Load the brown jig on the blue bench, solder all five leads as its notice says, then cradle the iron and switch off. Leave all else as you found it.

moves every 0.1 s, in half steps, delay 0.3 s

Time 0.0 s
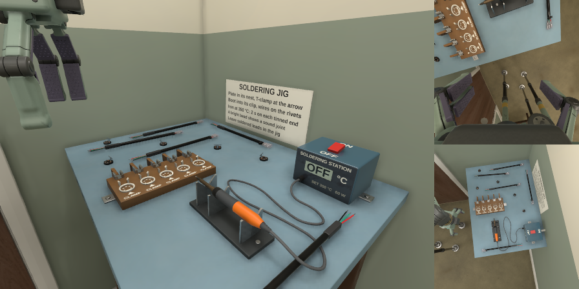C523 R455516311500600500538500407120e378498329

hold
B503503500
B511509500
B522518500
B532526501
B539532501
B544536501
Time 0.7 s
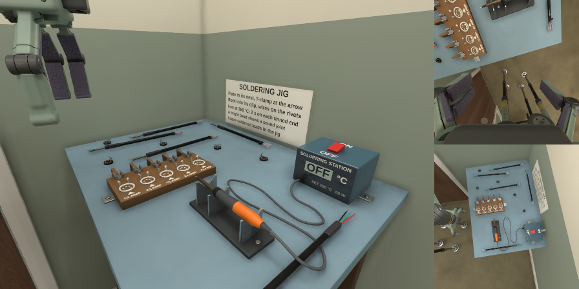C523 R457515314500600500538500407120e379498331

B545537501
B543535501
B539532501
B531525500
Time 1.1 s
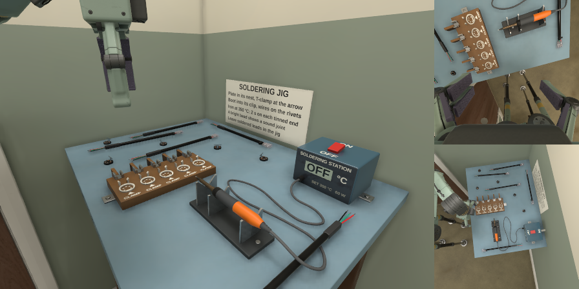C523 R465516331500600500538500408120e388498349

B522518500
B511509500
hold
hold
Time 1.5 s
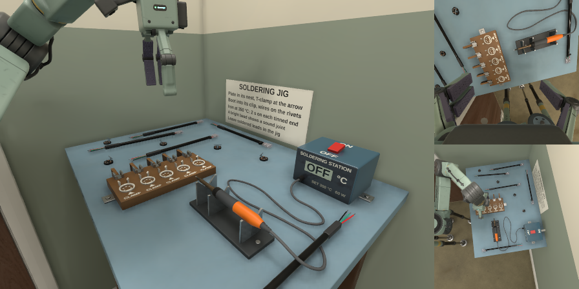C523 R477516352500600500538500408120e398498368

hold
hold
hold
hold
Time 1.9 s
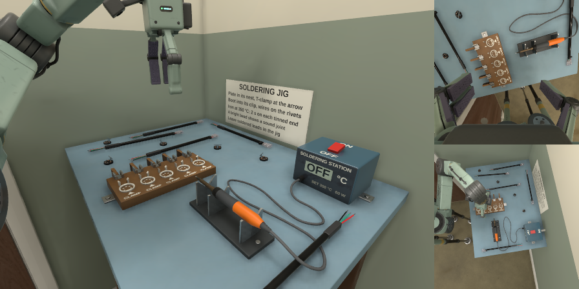C523 R477516354500600500538500408120e400498372

R498506508500504500460
R494512518500510500460e489512503
R487522534500520500460e478518501
R482532547500530500460e471528502
R477540559500536500460e465532500
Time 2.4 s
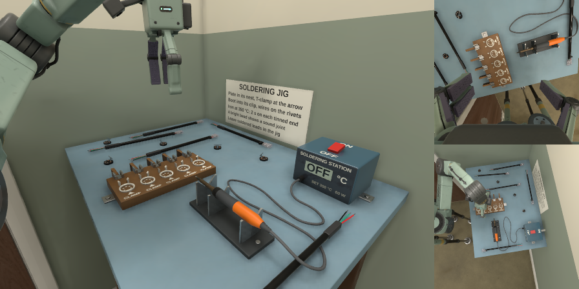C523 R477516354500600500537500407119e400498372

R477542563500538500460e458520492
R474542564500538500460e455510485
R474542564502538501460e457504482
R475544567502538501465e461498480
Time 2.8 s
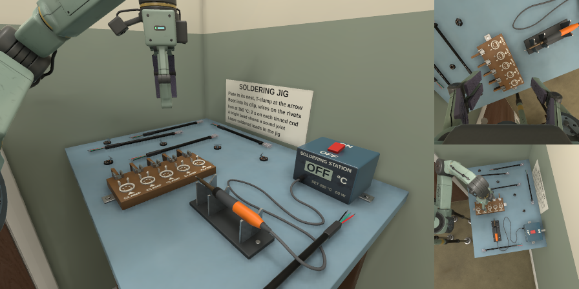C523 R474521362500600500522500402094e394504372

R475544567501538498500e464496479
R476542565501540498500e468492479
R477542563503540499500e478506490
R476542565502540501500e485518498
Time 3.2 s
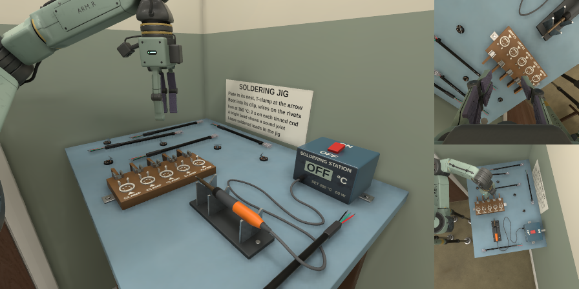C523 R468532378500600499490499400052e385505369

R474544564500538500500e488512497
R474542564500538500500e488516500
R475542567503540499500e493526505
R478544566503540499500e495514501
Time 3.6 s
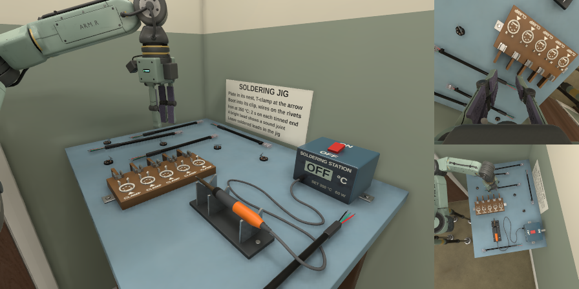C523 R464540390500600500465500406036e381507366

R477542563502538501500e497508501
R477538559500536500500e501514505
R480536553501532498500
R487526539503524499500
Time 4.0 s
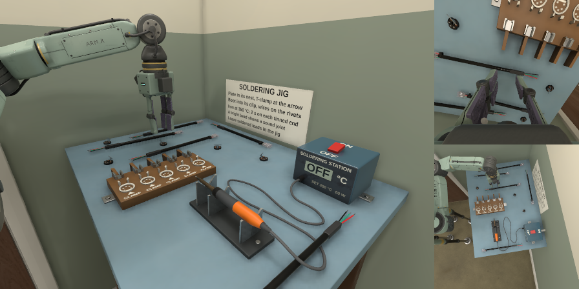C523 R458551406500600499437500422036e379510367

R491516523502516501500
R497506510
hold
hold
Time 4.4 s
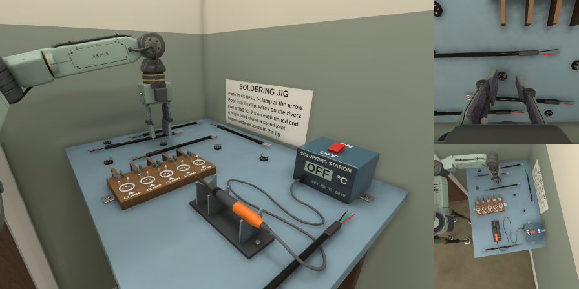C523 R453558417500600499421500439036e379514368

hold
R500500500
R500508500
R502520501500502500500
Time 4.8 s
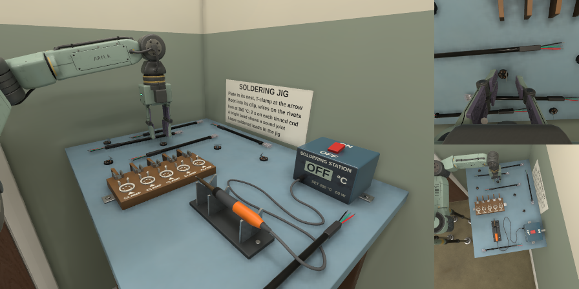C523 R453559418500600500419500442036e379515369

R502528501500504500500
R500526500
R500516500500500500464
R500508500
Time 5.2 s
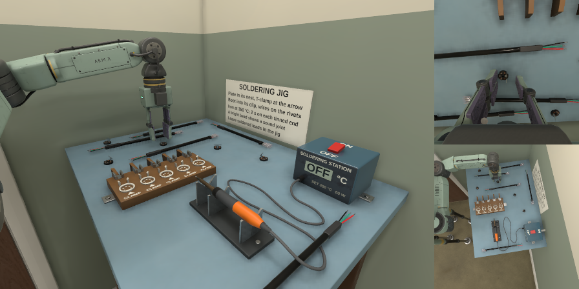C523 R453562418500600500418500442036e379516369

hold
hold
hold
hold
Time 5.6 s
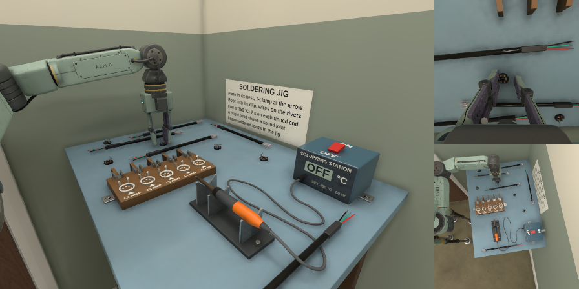C523 R453565418500600500418500443030e379518369

hold
hold
hold
R500490496500496500500
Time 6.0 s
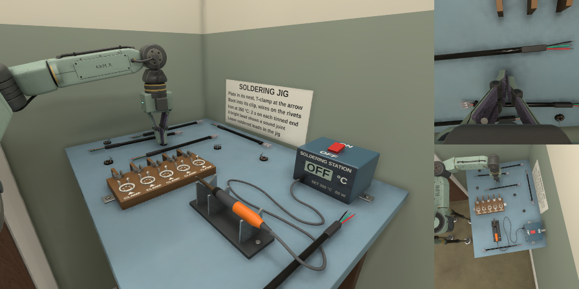C523 R453565418500600500418500443001e379519369

R503480488500490500500e497482494
R504476473500480500500e491474488
R505478459500470500500
R506480450500464500500
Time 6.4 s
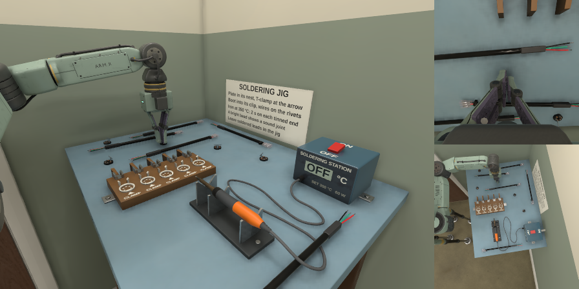C523 R453563418500600500419500441001e379518369

R508482447500460500500
R509486445498462499500
R509488445498462499500e488476484
R507488444498460499500
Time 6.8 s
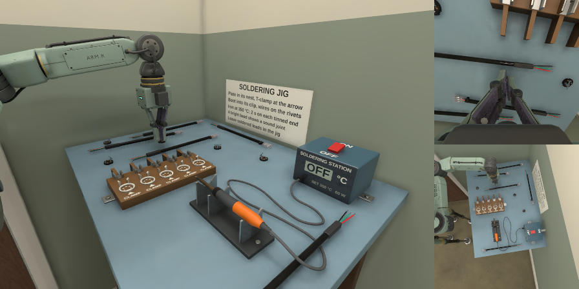C523 R454559408500600501435500424001e376513366

R507488444498460499500
R508488447498462499500
R508488447499462502500e496470484
R509488445499462502500e493466480
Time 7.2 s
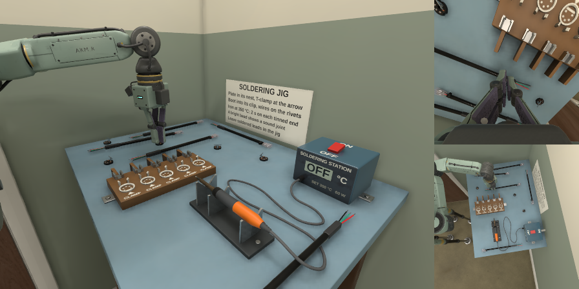C523 R456556396500600500460501408001e374509363

R509488445498462499500e494488490
R507488444498460499500e494508499
R508490447498462499500e497494494
R508490447500462500500e500488493
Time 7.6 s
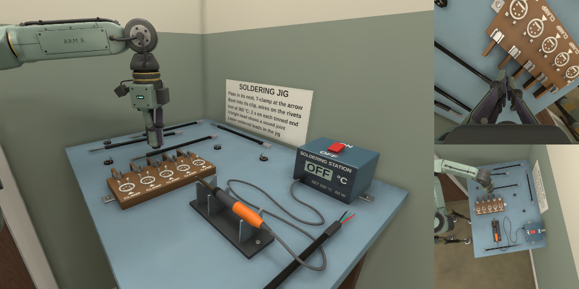C523 R458553385500600500487500401001e372503359

R507488444500460500500e502500501
R507490444497460501500e504496500
R508492447497462501500e503498502
R508494447500462500500e504504505
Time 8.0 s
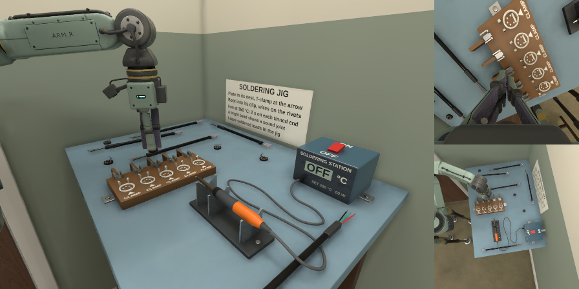C523 R460551373500600501516501401001e371502357

R508500447500462500500e503496502
R507512448498462499500e505498503
R507524453498466499500e506510510
R505532471498476499500e503516511
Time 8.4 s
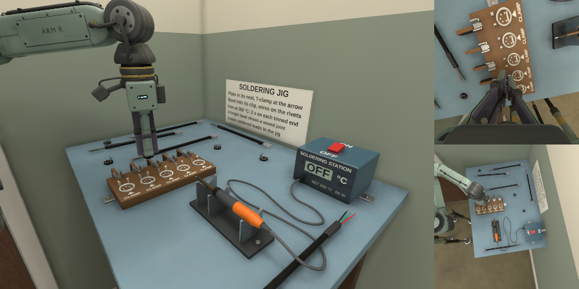C523 R461550361500600501543501410001e372502358

R503532488500486500500
R501520498500494500500
hold
hold
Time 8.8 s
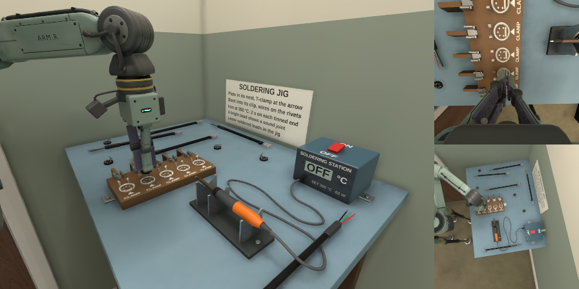C523 R463555353500600500562500421000e373502359

hold
R499510502
R499520502
R500518500
R500510500500500500510
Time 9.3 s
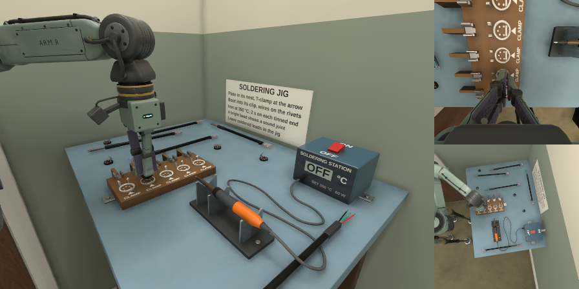C523 R463556353500600500563500422001e373503360

R500502500500500500508
hold
hold
hold
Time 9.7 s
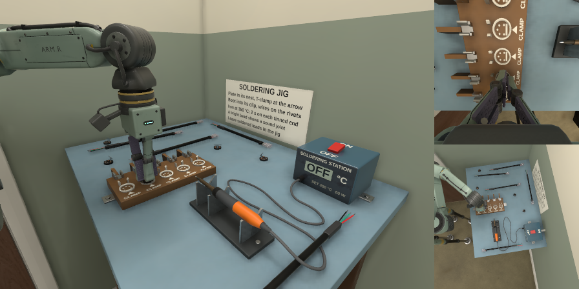C523 R463560353500600500563500422003e373505360

hold
R500488500500502500500
R500476500500506500522
R499470502500518500500
R499468506500530500500
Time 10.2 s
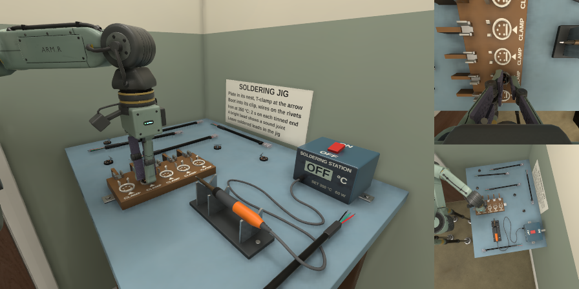C523 R463560353500600500563500422014e373505360

R499474513500536500500e505510507
R498480520500538500500
R497488521499538502500
R497494521499538502500
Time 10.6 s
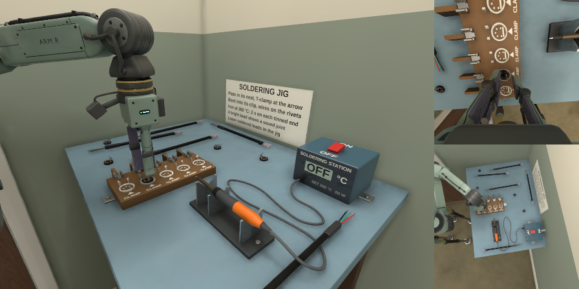C523 R463555353500600500555500417023e373505361

R496500523500540500500e500516504
R496504523500540500500e491496492
R496504523502538501500e494496494
R496504523502538501500e496510502
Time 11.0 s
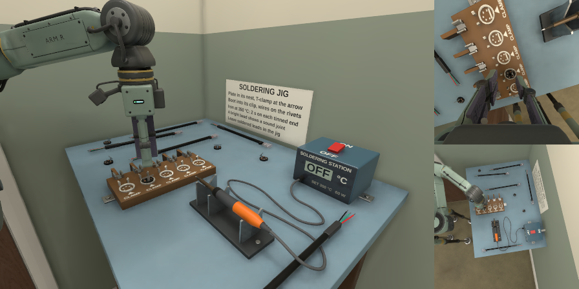C523 R462551358500600499527499404036e374510363

R496506523500538500500e493500496
R496506523500538500500e492494493
R496506523500538500500e496506500
R496506523500538500500e497502498
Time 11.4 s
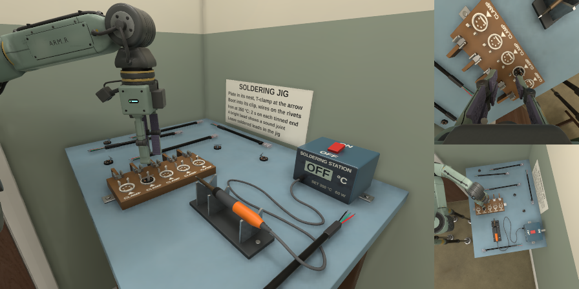C523 R461551363500600500497500400036e373511363

R496506523500538500500e495492493
R496504523501538498500e497504498
R498504524501538498500e499518506
R498506524500538500500e499504502
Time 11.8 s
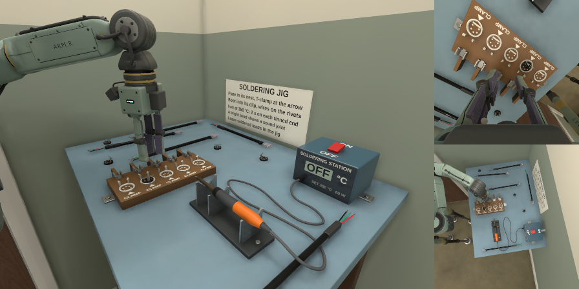C523 R460553368500600499469499405036e372511362

R496506523502540501500e497488494
R494506522502540501500e498496496
R496506523500538500500e500514504
R498506524500538500500e499506502
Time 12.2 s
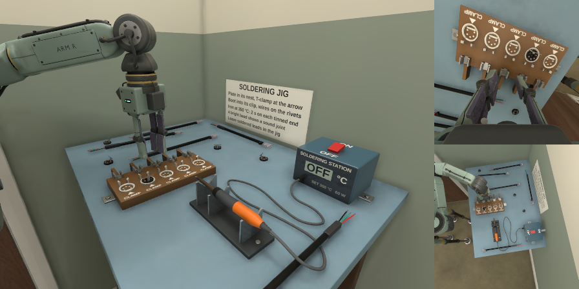C523 R459554373500600499443500418036e372512362

R497504521500538500500e499488495
R496504519500534500500e498492496
R498504515500526500500
R498502511500516500500
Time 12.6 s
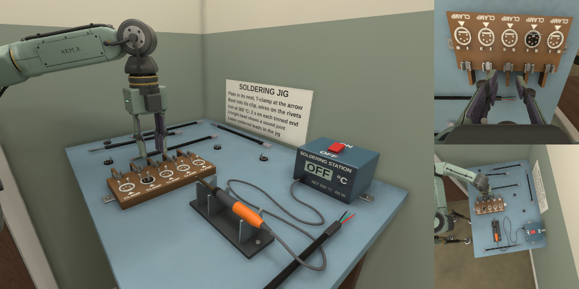C523 R459555378500600499424500435036e371512362

hold
R499500502503502499500
hold
R500500500500500500500
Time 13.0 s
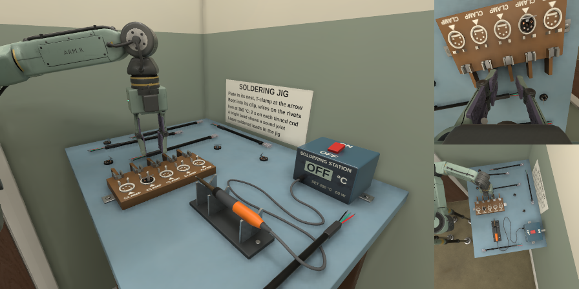C523 R458556381500600499411499454036e371512362

B500499501
B500496509
B500491523
B500486540
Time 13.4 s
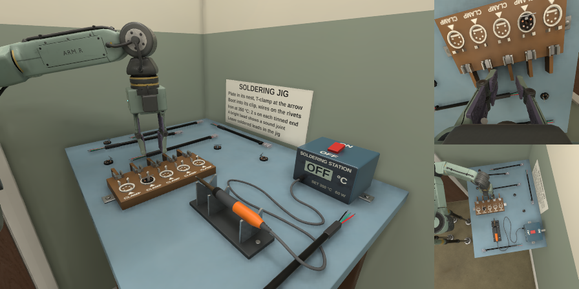C523 R458556382500600500411500455036e371512362

B501481553
B501477562
B501475566
B501477564
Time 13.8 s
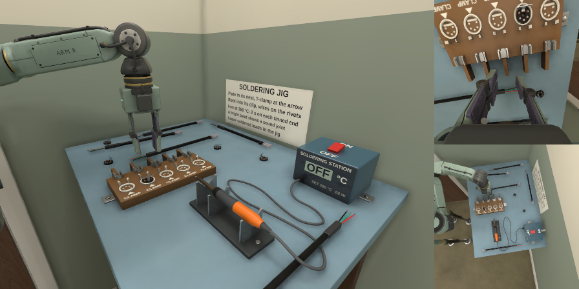C523 R452556384500600500414500449036e367512359

B501479558
B501482548
B501487534
B501494517
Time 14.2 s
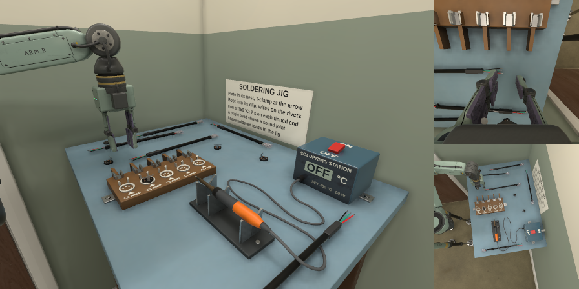C523 R434556388500600500425500434036e355512347

hold
hold
hold
hold
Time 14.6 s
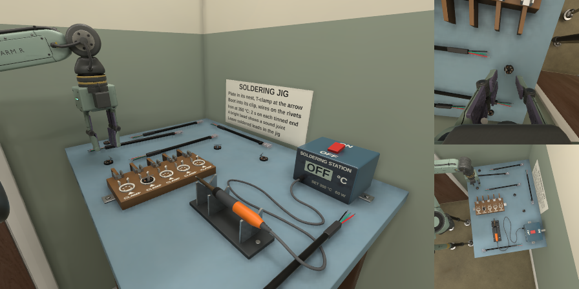C523 R424556388500600500432500426036e350512339

R501506498
R505510496
R505514496
R505514496
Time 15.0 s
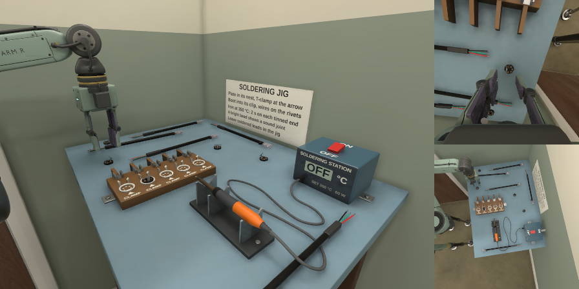C523 R424556389500600500432500426036e350512340

hold
R501502498
hold
hold
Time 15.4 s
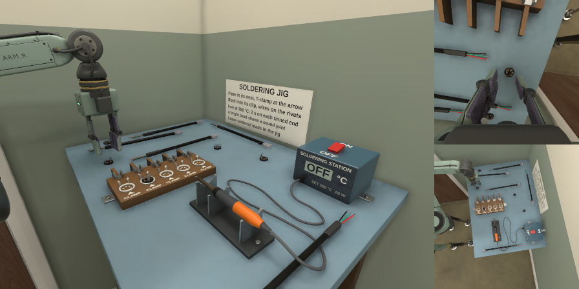C523 R425559388500600500432500426036e350514340

R503514499500502500500
R506526497
R505528499
R503522499500500500464
R501512498
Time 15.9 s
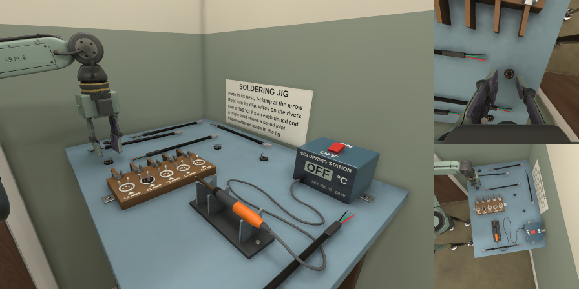C523 R425560388500600500432500427036e350514340

R500506500
Re499494497
hold
hold
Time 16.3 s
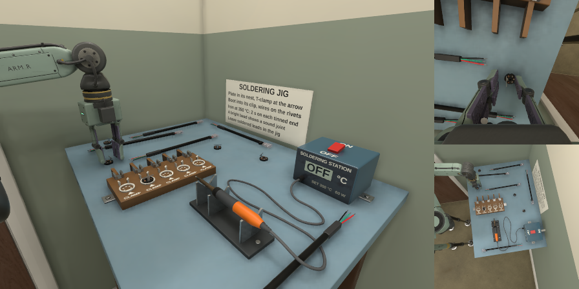C523 R426565387500600500432500427029e349517341

hold
hold
hold
R502492501500504500500
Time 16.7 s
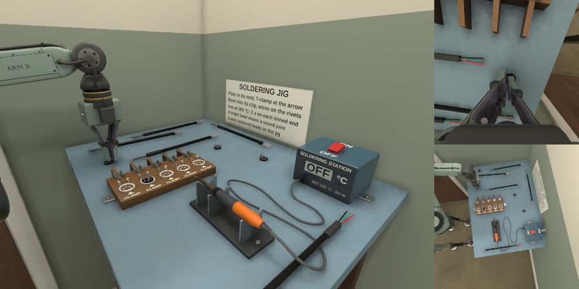C523 R426565387500600500432500427001e349516341

R503480499500508500500
R512470495500516500500
R521464492500524500500
R532466489500532500500e518484520
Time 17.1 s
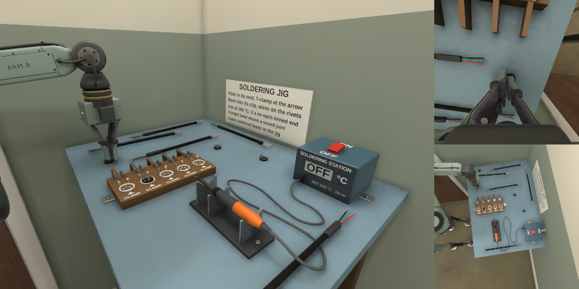C523 R426564387500600500430500428001e349516341

R539472485500538500500
R544480484500540500500
R544488484500538500500
R544490484500538500500e526486527
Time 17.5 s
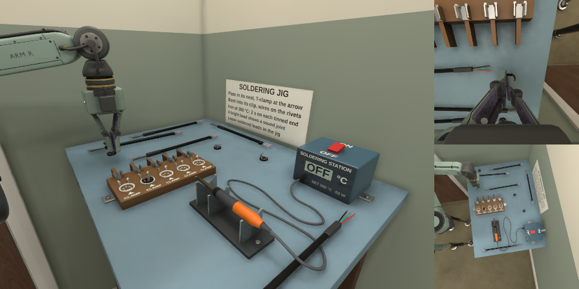C523 R431556385500600500418500443001e352514344

R546490485498538499500e526462515
R546492485498538499500e528466516
R544492484500538500500e529490526
R545492482500540500500e529504533
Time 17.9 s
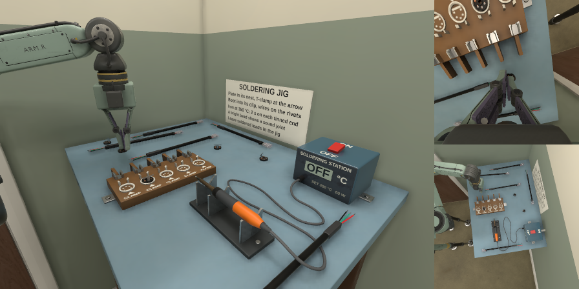C523 R439554382500600500406500466000e357512350

R547492483500540500500e534500534
R547494483499538497500e535502532
R546494485499538497500e537502531
R544492484500538500500
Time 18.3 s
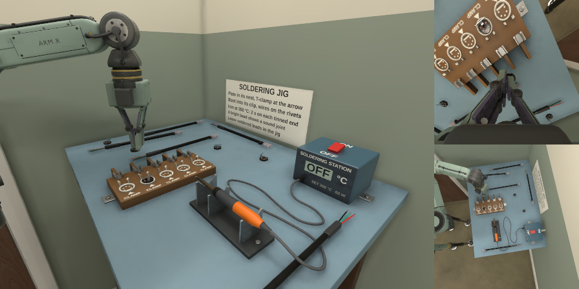C523 R450552378499600500400499498000e364508356

R544492484500538500500
R544492484500538500500
R544494484500538500500e541502529
R547494483501540498500e543498525
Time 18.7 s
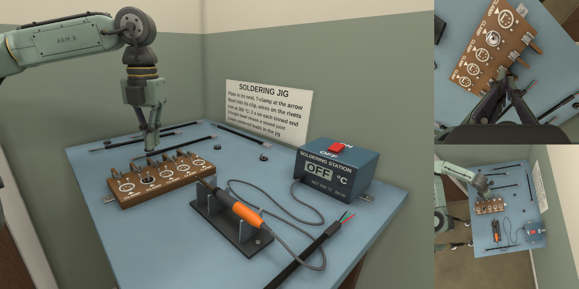C523 R460550375500600500404500527000e372508362

R547496483501538498500e543500525
R544502484500538500500e545506526
R541510485500538500500e543512525
R535522488500534500500e534520522
